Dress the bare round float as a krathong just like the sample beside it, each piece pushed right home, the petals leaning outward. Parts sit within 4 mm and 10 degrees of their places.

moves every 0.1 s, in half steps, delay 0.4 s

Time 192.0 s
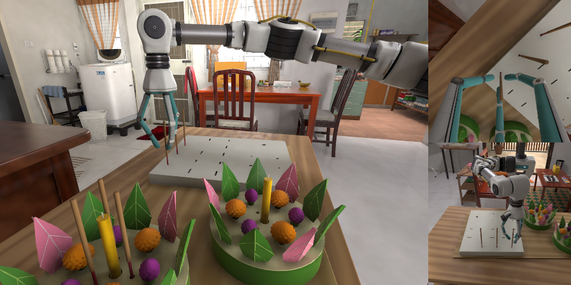C520 R465555391500600500600500507027t500479700i517510699m483510699e551485419

R504522501
R505530503502500500500
R505526503
R504516501
hold
hold
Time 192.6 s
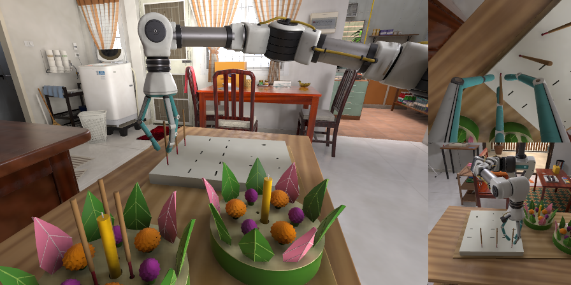C520 R465557391500600500600500507027t500479700i517510699m483510699e551485420

hold
R502498498
hold
Rt500505501i495497501m505497501
hold
Rt500506501i494497501m505497501
Rt500508500i493496500m507496500
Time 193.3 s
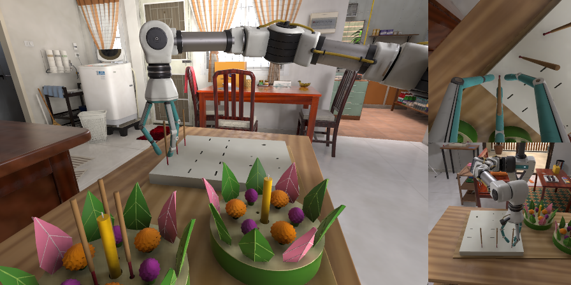C520 R466560392500600500600500507027t500479700i517510699m483510699e551487421

Rt500509499i493496499m507496499
hold
hold
Rt500504498i497498499m503498499
Rt500505498i495498499m505497499
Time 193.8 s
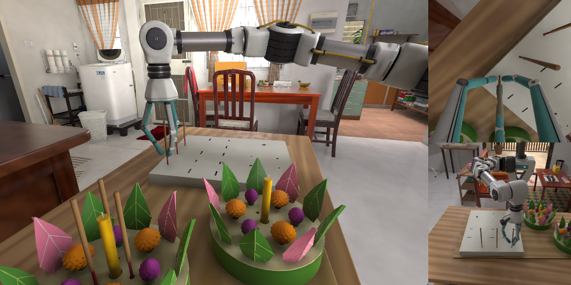C520 R465560392500600500600500507009t500488701i509505700m490506700e551487421

Rt500506497i494497498m506496498
Rt500507498i492496498m507495498
Ri492495497m508494497
Rt500507498i491494496m509493496
hold
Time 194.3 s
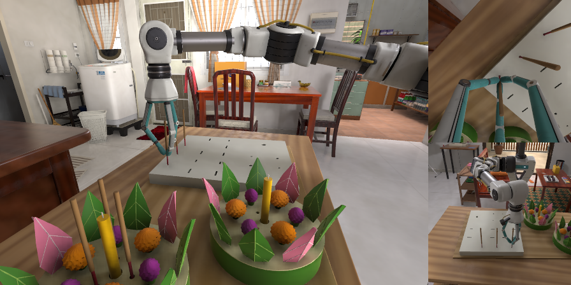C520 R465560392500600500600500507003t500493699i507504700m493504700e551487421

R502494498
R502482498
R502466498
R504452497
R505442495
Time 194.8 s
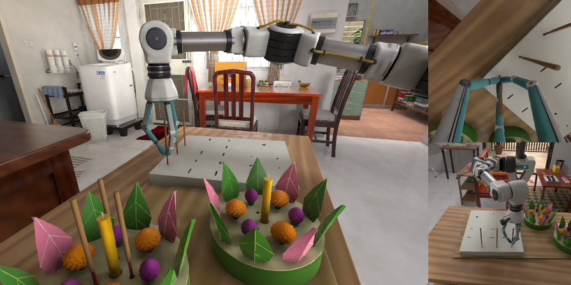C520 R465560392500600500600500507001t500493700i506504700m493503700e551487421

R515424485500498500500
R530410467500494500500
R561410438500486500500
R585418411500480500500
R604432392500476500500
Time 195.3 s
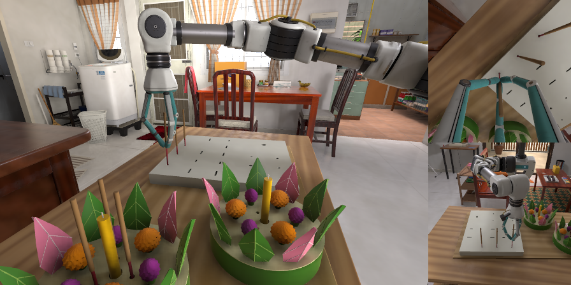C520 R466553392500600500600500507001t500493700i506504700m493503700e551484420

R612440382500474500500e527450513
R616446380500474498500e523454503
R617448377500472498500e519456494
R617450377500472498500
R617452377500472498500
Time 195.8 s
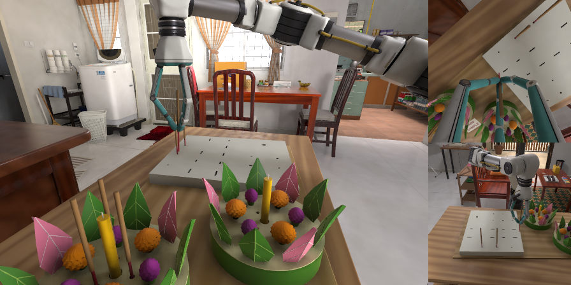C520 R479537377499600500598501518001t500493700i506504700m493503700e556474422

R617462377500472498500
R616480380500472498500
R602526393500474498500
R584572413500474498500e479518480
R556604443500480498500e476534491
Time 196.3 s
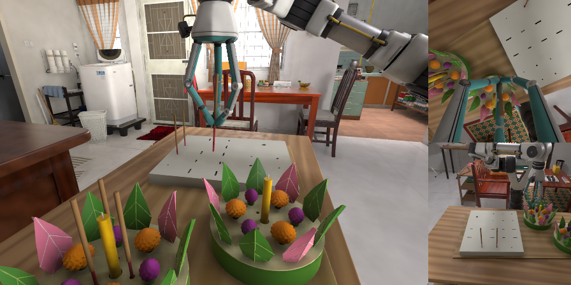C520 R503527353499600500593501537001t500493700i506504700m493503700e560464421

R530610469500484498500
R514590487
R505566495
R504542497
R502524500498498500500
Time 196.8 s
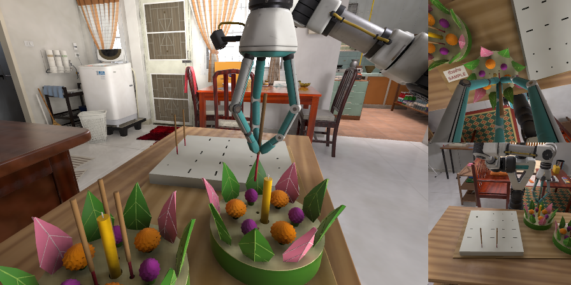C520 R520536335499600501585500553001t500493700i506504700m493503700e558463415

R502512500
hold
R502500498
hold
hold
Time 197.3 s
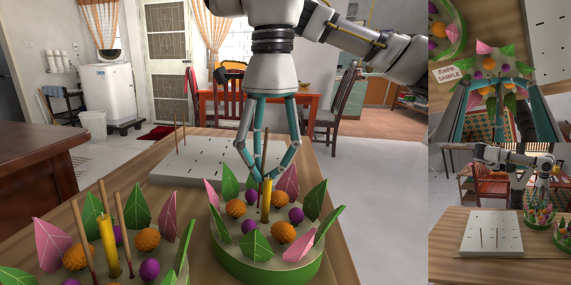C520 R521548334500600500583500555001t500493700i506504700m493503700e555469416

R497504496501500494500
R495510497502500489500
R495514497
R498512498503500493500
R502510498
R502508498
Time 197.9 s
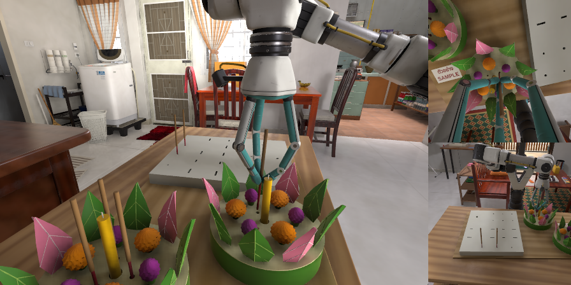C520 R521549334501600500583499556001t500493700i506504700m493503700e555470416

R502506498
hold
hold
hold
R502508498
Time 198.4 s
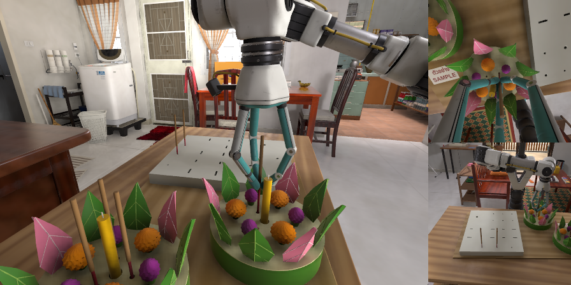C520 R521552334505600501583495556001t500493700i506504700m493503700e553472414

R502518498
R502528498
R502528498
R502524498
R502518498
R502512498
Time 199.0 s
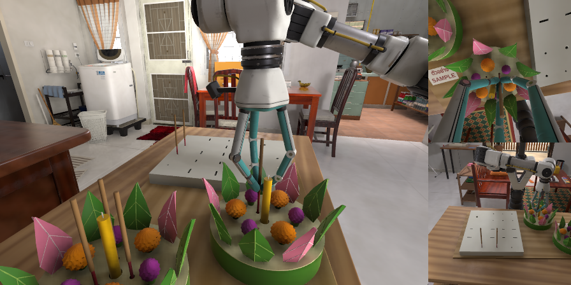C520 R521553334505600501583495556001t500493700i506504700m493503700e553473415

hold
hold
hold
R502502498t500501500i500499500m501500500
R502500498t500499500i500500501m501500500
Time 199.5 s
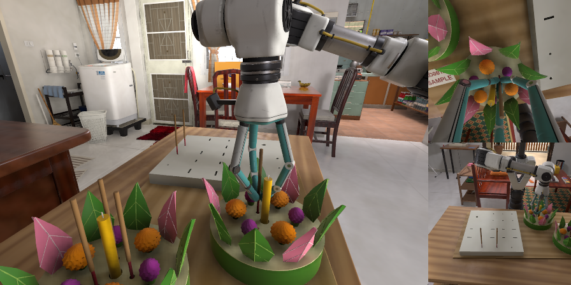C520 R521558334505600501583495556001t500493699i506504700m493503700e552475415

Ri501500500m499500500
R502496498t500498500i501501500m499500500
Rt500498500i501501499m498501500
R502494498t500497500i502502500m498501500
R502494498t500493500i506504500m494504500
R500488498i506503500m495504499
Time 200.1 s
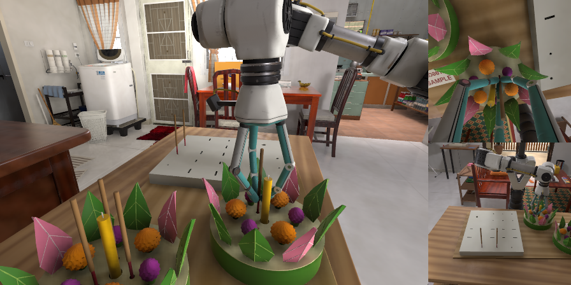C520 R521558334506600501583495556004t500492700i508504701m492504700e552475415

R500468498
R498444498m499501499
R498426498
R498420498e513464495
R500440498
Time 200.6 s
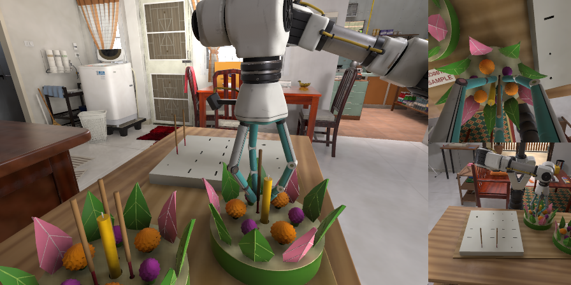C520 R521557334505600501583495556017t500485700i513508700m487507700e552475415

hold
hold
R502496498
hold
hold
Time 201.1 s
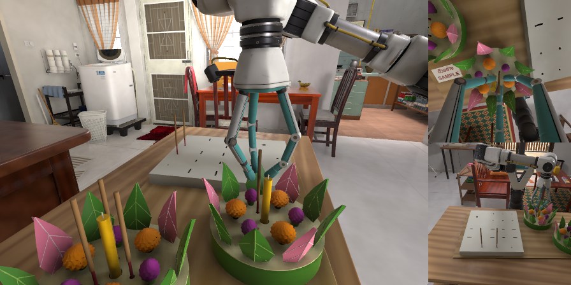C520 R520545334505600501583495556020t500484700i514508700m486508699e554469414

R500476498t500495500i503502500m496502500
R496452501500502500500
R486416513500506502500
R474394532500510502500
R454396565500516502500
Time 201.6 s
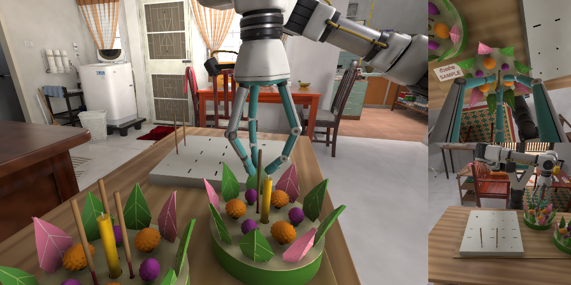C520 R520543334505600501583495556020t500484700i514508700m486508699e554468414

R434418596500520502500
R421450621500522502500
R414476635502522502500e520508547
R413492641503522504500
R411500641503522504500
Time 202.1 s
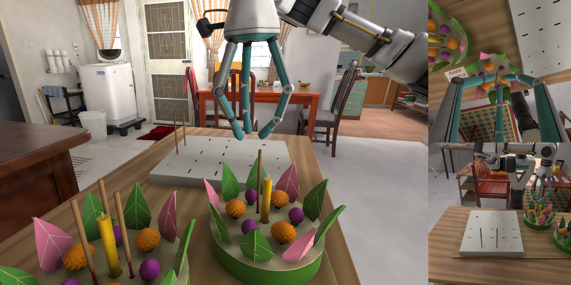C520 R515527341505600501586496550028t500479700i517510700m482510699e558463415

R413502641503522504500
R411504641503524504500
R413506639501524504500
R411510639501524504500
R414526637501524504500
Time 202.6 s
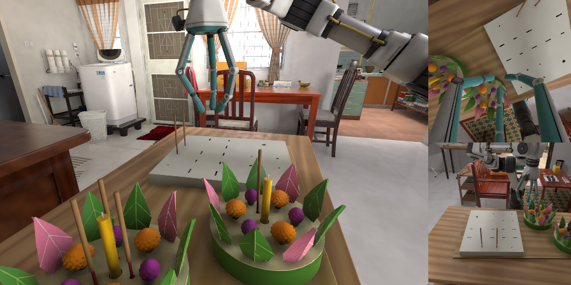C520 R496523368503600500593497536028t500479700i517510700m482510699e562464424

R419546629503522504500
R433580608503522504500
R450610582503520504500
R471622549503516504500
R486616523503512504500
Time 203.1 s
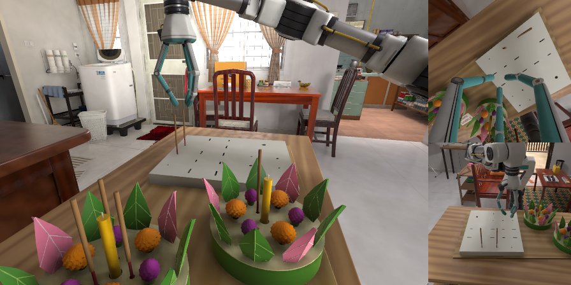C520 R478526397502600499598498520028t500479700i517510700m482510699e560470426

R497590507
R502562500500504502500e498526511
R502538498
R502522498
hold
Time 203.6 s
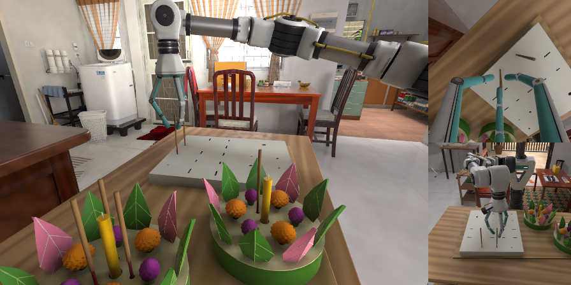C520 R469547411501600500600499508028t500479700i517510700m482510699e556482429

hold
hold
hold
hold
hold
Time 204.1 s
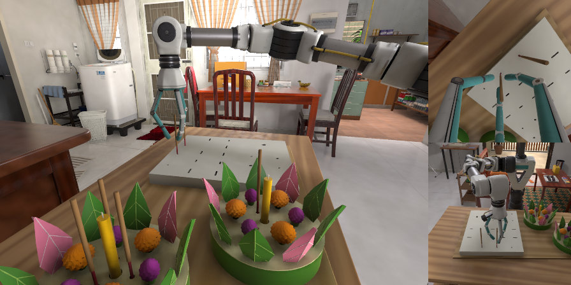C520 R469555411500600500600500507028t500479700i517510700m482510699e557485431

R504510499
R504522499
R506528501
R506526501
R504516499
hold
R502500498
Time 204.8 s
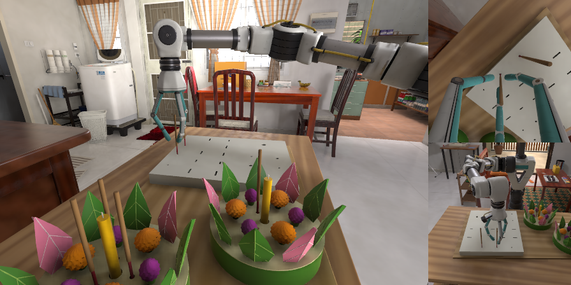C520 R469557411500600500600500507028t500479700i517510700m482510699e557485431

hold
hold
hold
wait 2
R504496497
hold
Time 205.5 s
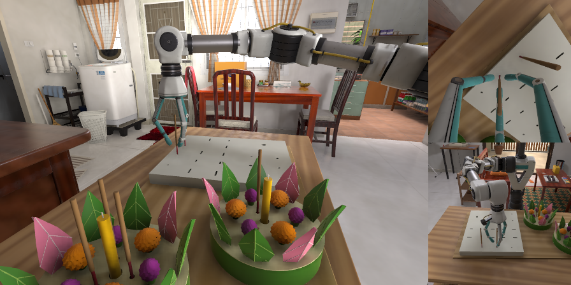C520 R469560411500600500600500507028t500479700i517510700m482510699e557487432

hold
R502496498
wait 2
Rt500505501i494496500m505497501
hold
Rt500506501i494496500m506497501
Rt500508499i493496499m507496499
Rt500509499i494497499m508496499
Rt500507499
Ri498499500m503498500
Rt500503499i497499500m503497499
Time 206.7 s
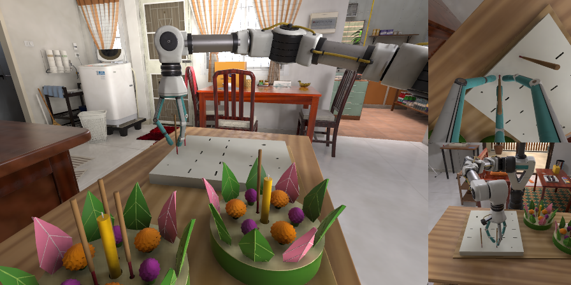C520 R469560411500600500600500507017t500484701i512506700m487508700e557487432

Rt500505499i496498500m505496499
Rt500506498i494497499m506495498
Rt500507498i494497499m508494498
Rt500507497i493496498m509493496
Rt500508497i492495497m510493496
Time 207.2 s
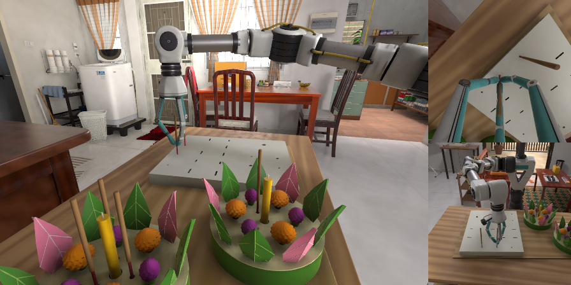C520 R469560411500600500600500507004t500492700i507504700m493505700e557487432

hold
R502490498
R504476497
R502460498
R504448497
R506436491
R514424477500496500500
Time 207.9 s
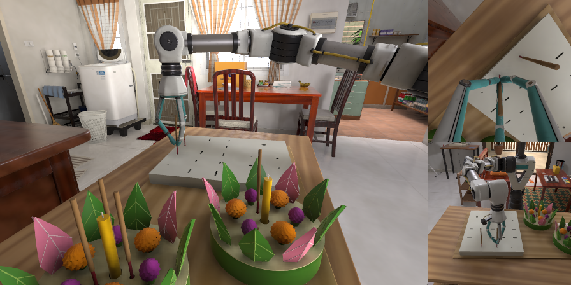C520 R469560411500600500600500507001t500493700i506504701m493504701e557487432

R529416451500490500500
R548420416500484500500
R564432388500476500500
R574444368500472500500
R579454361500468500500
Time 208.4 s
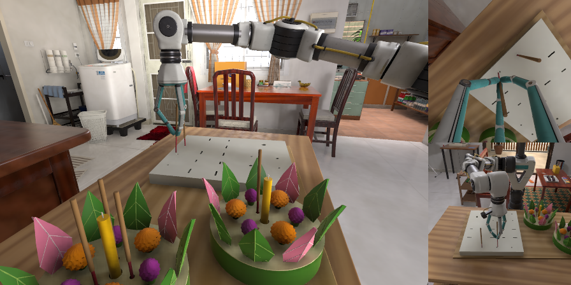C520 R470550410500600500600500508001t500493700i506504701m493504701e558482431

R580458356500468500500
R580460356500466498500e499466474
R580458356500466498500
R581460358500466498500
R582460356500466498500
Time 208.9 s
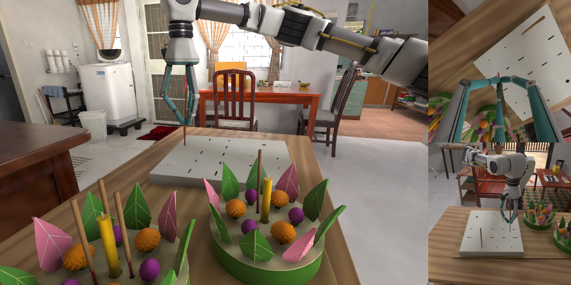C520 R482536389499600500597501523001t500493700i506504701m493504701e561473431

R581460358500466498500
R582462356500466500500
R581470358500468500500
R582488356498468500500e481480428
R573524370498468498500
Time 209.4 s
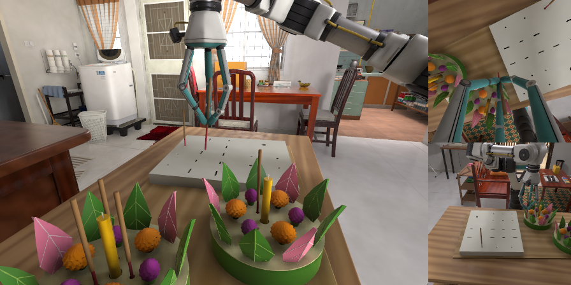C520 R498529361499600500589500546001t500493700i506504701m493504701e560466423

R559570394500468498500
R542602428500472498500
R522612461498480498500
R511598483498488500500
R507572494
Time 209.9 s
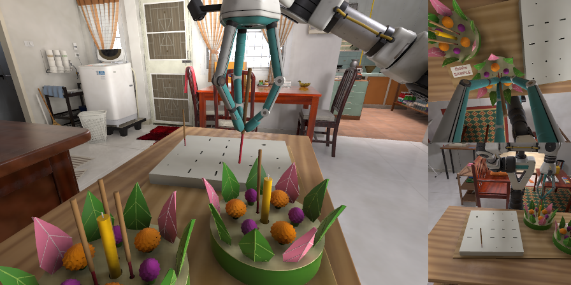C520 R514525332499600500576500565001t500493700i506504701m493504701e557461410

R504546497
R502528498
R502516498
hold
hold
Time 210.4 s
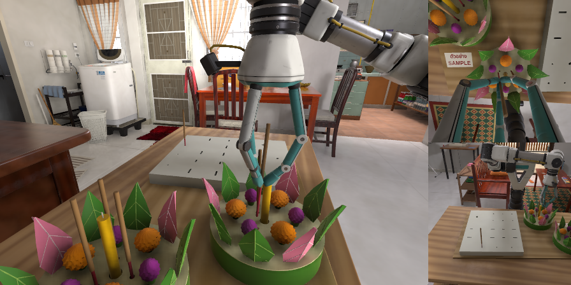C520 R519544323500600500566500575001t500493700i506504701m493504701e552469406

hold
hold
hold
hold
R502500498
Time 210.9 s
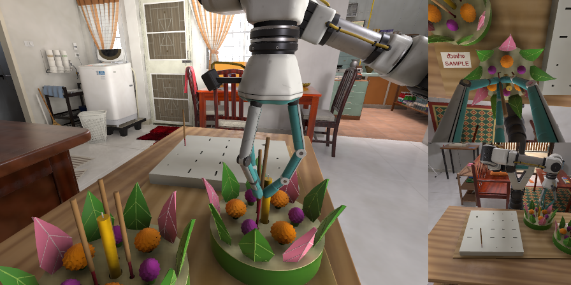C520 R519549323500600500566500575001t500493700i506504701m493504701e551471407

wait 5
R500500498504500497500
R497502496509500492500
R497506495510500490500
R497506495512498489500
R497508496509498492500
R500508498
R500510498
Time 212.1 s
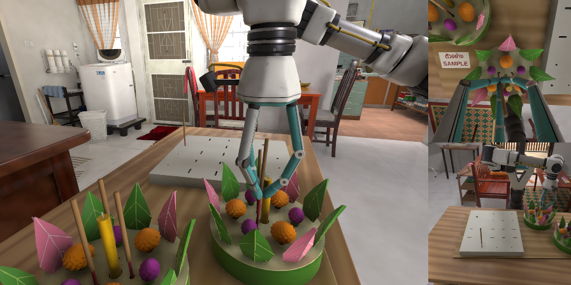C520 R519549323502600502566497575001t500493700i506504701m493504701e550471405

R502508498
R502506498
hold
hold
hold
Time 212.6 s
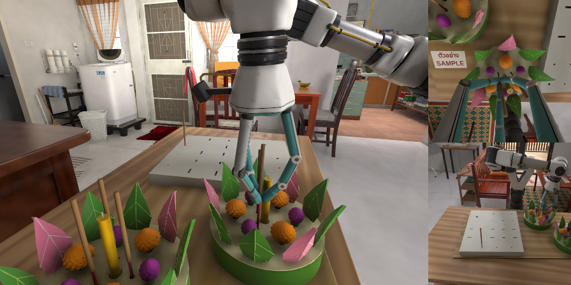C520 R518551323507600507565491575001t500493700i506504701m493504701e548473401

hold
R502508498
R502518498
R502526498
R502528498
R502524498
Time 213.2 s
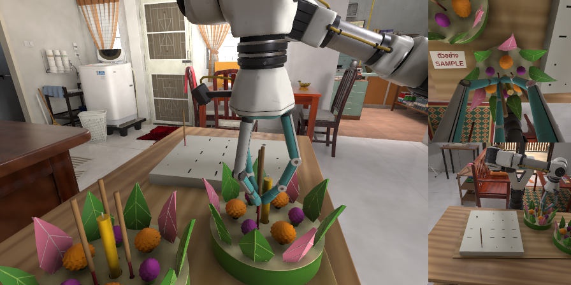C520 R518552323506600507565491575001t500493700i506504701m493504701e548473401

R504518497
R502510498
Re500500498
hold
hold
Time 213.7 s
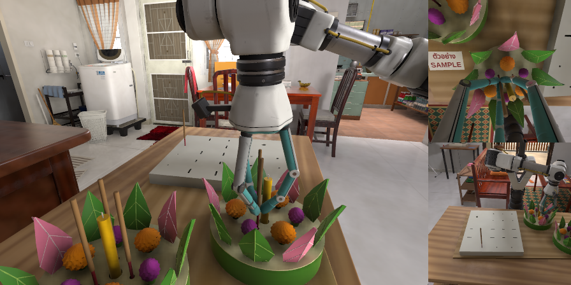C520 R518557323507600507565491575001t500493700i506504701m493504701e547476401

R502504498
hold
R502502498t500499500i500500499m501499499
Rt500499500i499500500m501500500
R502500498i501500500m499500500
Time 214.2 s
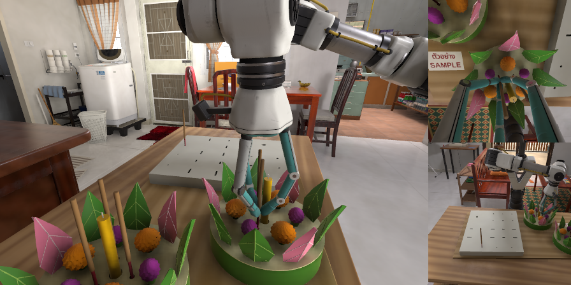C520 R518558323506600507565491575001t500494699i506504701m493504701e547475400

R502496498t500499500i501501500m499501500
Rt500498500i502501500m498501500
Rt500497500i502501500m498501500
R502494498t500492500i507504499m494504499
R502494498m494503499
R502480498i504502499m496502499
R499456496
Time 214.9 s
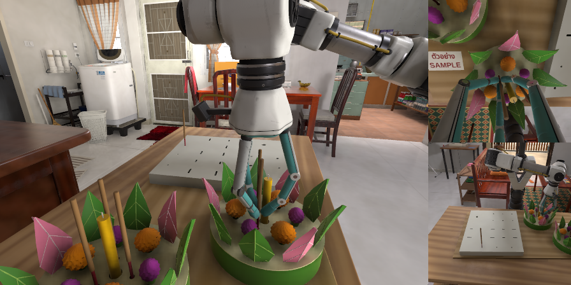C520 R519558323506600507565491575006t500492699i508505701m492505701e547475400

R497434495
R496420493
R498430492
R499454494
R501478496
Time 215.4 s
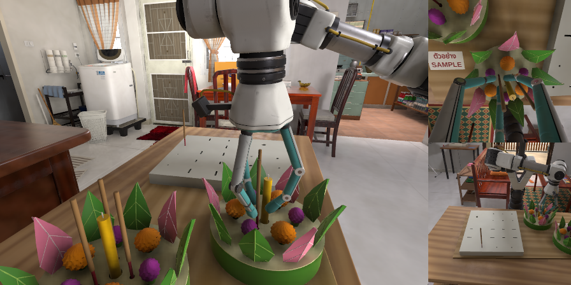C520 R518555323507600507565491575020t500484700i515508700m486508700e548474400

hold
hold
hold
R499476496500502500500t500497500i502501500m498501500
R496452499t500496500i503502500m497502500
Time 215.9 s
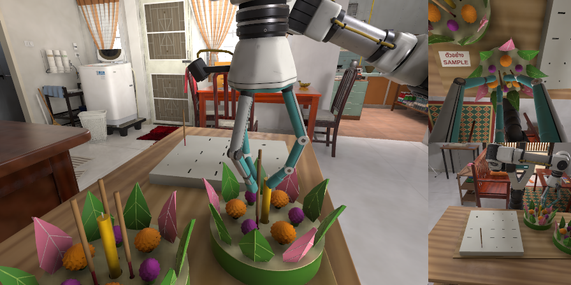C520 R518544322506600507565491575020t500484700i515508700m486508700e550469399

R490416510500508502500
R480394531500514502500m498501500
R465396569501522504500
R454416604501528504500e530472557
R446448632501534504500e533484577
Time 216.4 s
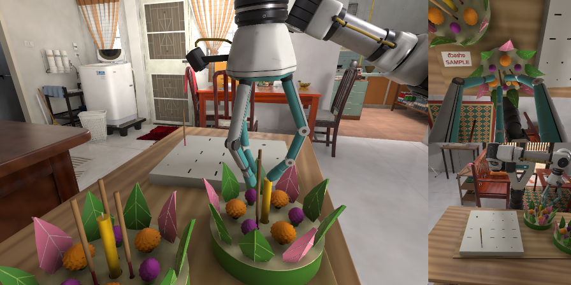C520 R517539322507600506566491575026t500480700i517509700m484510700e550468399

R443474647501536504500
R442490651501538504500
R440500654501538504500
R440504654499538504500
R441504655501538504500
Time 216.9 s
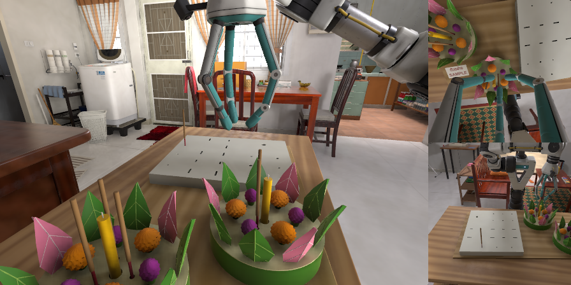C520 R509523340505600505578493562028t500480700i518510700m482510700e556461407

R443504655501538504500
R443504655501538504500
R442504653501538504500e517520541
R442504653501540504500e513518532
R443504655501540504500
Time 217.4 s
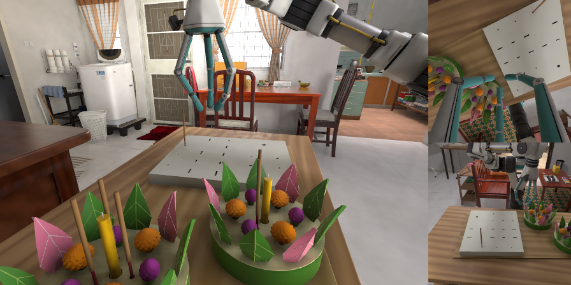C520 R496523371504600503592495539028t500480700i518510700m482510700e561464423

R442508653501538504500
R444524651499538504500
R448546642499538504500
R457580617501536504500
R469610588501532504500
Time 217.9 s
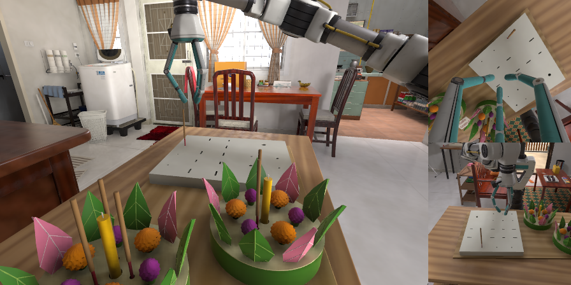C520 R483524403503600502599497512028t500480700i518510700m482510700e564468432

R482620553501524504500
R493614526501516504500
R499586506500510502500
R502560498
R501538496
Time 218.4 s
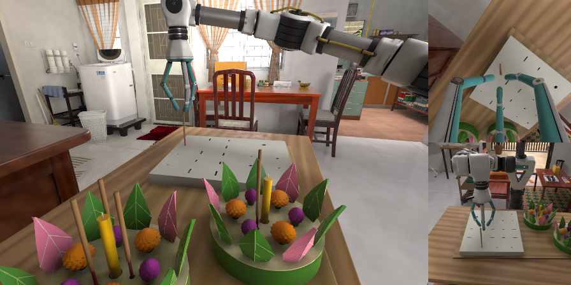C520 R474538428501600500599499487028t500480700i518510700m482510700e562477434

R502522498
R504510497
hold
hold
hold
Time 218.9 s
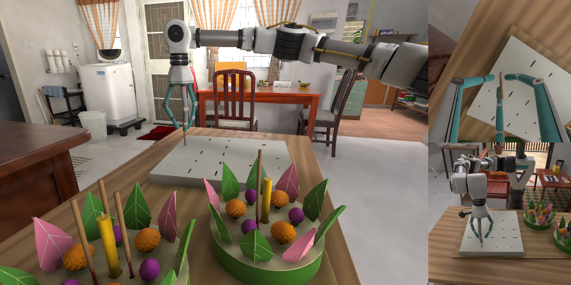C520 R473554430500600500598500482028t500480700i518510700m482510700e562485439

R504510499
R504522501
R504530501
R504526501502500502500
R504516499
hold
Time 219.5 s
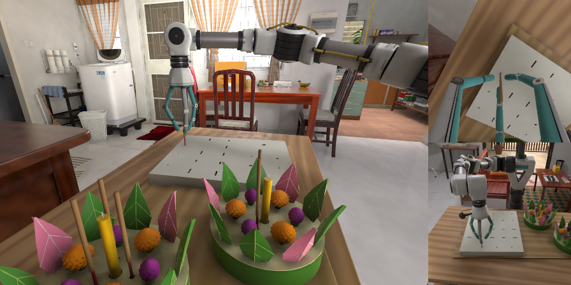C520 R473555430500600500598500482028t500480700i518510700m482510700e562486439

hold
hold
hold
hold
hold
